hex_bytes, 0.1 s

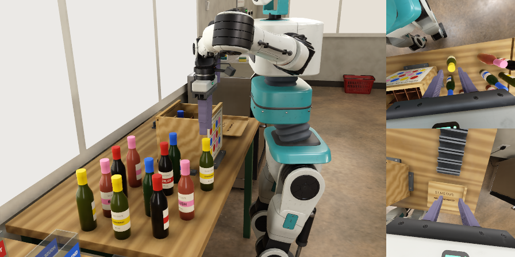R 104 373 1736, 0 100 0, 31 0 95, 50. L 31 392 1101, 0 100 1, -30 1 -95, 47. Base. Camera 614, -1 34 94, 100 3 0

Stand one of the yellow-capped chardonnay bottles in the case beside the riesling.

8058067FF8008008009C98058088208008008009BB800800800
